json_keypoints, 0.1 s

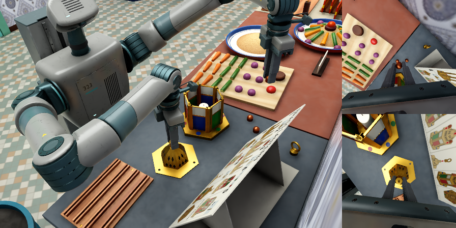R 472 4 81, 0 0 -100, 88 -47 0, 23. L 616 357 197, 0 0 -100, 82 -58 0, 22. Base. Camera 939 -449 794, -53 52 -67, 75 66 -8
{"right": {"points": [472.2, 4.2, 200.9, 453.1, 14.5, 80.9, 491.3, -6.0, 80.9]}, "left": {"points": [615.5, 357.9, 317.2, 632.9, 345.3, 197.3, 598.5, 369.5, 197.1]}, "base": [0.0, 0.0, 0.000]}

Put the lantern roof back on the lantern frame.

{"right": {"points": [471.7, 4.2, 220.9, 462.7, 9.1, 100.9, 480.5, -0.4, 100.9]}, "left": {"points": [615.9, 358.0, 317.1, 630.5, 347.2, 197.2, 601.5, 367.7, 197.0]}, "base": [-0.1, 0.1, 0.000]}
